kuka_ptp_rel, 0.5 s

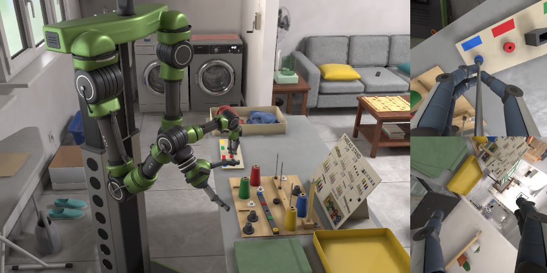R joints 6 5 138 4 -106 -76, 541 -170 1230, 62 61 -49, -20 73 65, 126, tips 0 -75 146, 12 74 147, -12 74 147. L joints 69 -11 105 -17 -58 -153, 195 579 894, 1 -1 -100, -3 100 -1, 0, tips 0 7 144, 12 -8 147, -12 -4 144. Torso joints 763. Base. Camera 1007 -1124 1932, -45 77 -45, 87 50 0

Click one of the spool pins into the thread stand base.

R: PTP_REL {A1 -0.10, A2 -0.01, A3 0.04, A4 -0.08, A5 -0.02, A6 0.04}
L: PTP_REL {A1 -0.08, A2 0.19, A3 -2.31, A4 -0.43, A5 1.98, A6 0.81}
L: SET_thumb({thumb_x 0.0, thumb_y 2.8, thumb_z 1.8})
L: SET_middle({middle_x 0.0, middle_y -1.7, middle_z 1.0})
